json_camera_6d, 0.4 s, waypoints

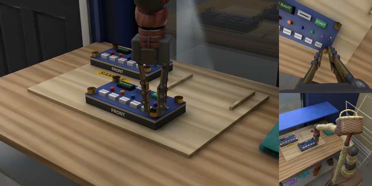R 36 30 1143, 4 91 42, 96 8 -25, 23. Base. Camera 589, -3 -91 -42
{"arm": {"position": [0.036, 0.030, 1.143], "rotation": [0.263, -0.413, 0.872, 0.964, 0.078, -0.254], "gripper": 0.023}, "base": [0.000, 0.000, 0.000]}

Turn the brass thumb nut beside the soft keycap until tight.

{"arm": {"position": [0.037, 0.031, 1.143], "rotation": [0.046, -0.473, 0.880, 0.999, 0.011, -0.046], "gripper": 0.037}, "base": [0.000, 0.000, 0.000]}
